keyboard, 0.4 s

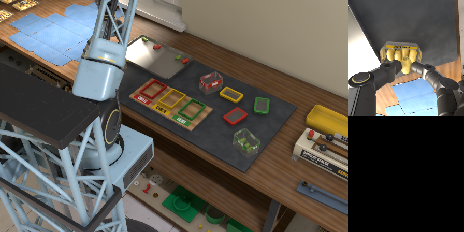R -274 1021 1424, -2 100 -1, -86 -2 -51, 16, tips 0 -19 176, 30 117 163, 0 20 178, -30 117 163. Base. Camera 1119, 0 70 71, 100 0 0

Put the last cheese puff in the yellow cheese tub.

> z2 thumb 0 -3 1 index 0 1 -1 middle 0 4 1
